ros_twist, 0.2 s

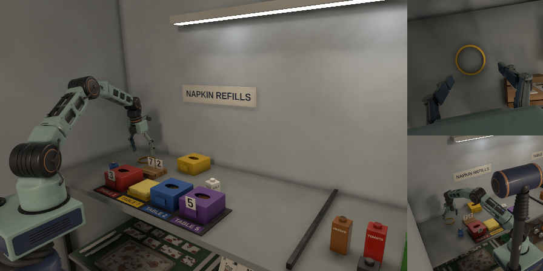R 673 257 69, 18 2 -98, 14 -99 0, 120. Base. Camera -323 -917 562, 77 58 -27, 60 -80 -3

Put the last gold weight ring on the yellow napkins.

twist: {linear: {x: 0.103, y: 0.048, z: -0.090}, angular: {x: 0.03, y: -0.04, z: -0.49}}
gripper: {position: 0.120}
cmd_vel: {linear: {x: 0.000, y: 0.000}, angular: {z: 0.00}}
